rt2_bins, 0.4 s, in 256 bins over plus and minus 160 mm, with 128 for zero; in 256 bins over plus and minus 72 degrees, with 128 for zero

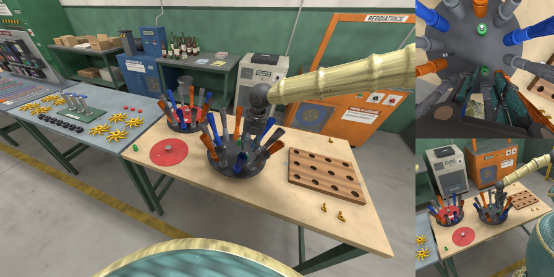R 651 -15 158, 0 0 -100, 6 -100 0, 36. Base. Camera 131 23 628, 72 21 -67, 28 -96 0

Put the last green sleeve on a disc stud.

0 128 122 128 127 128 127 173 128 128 130
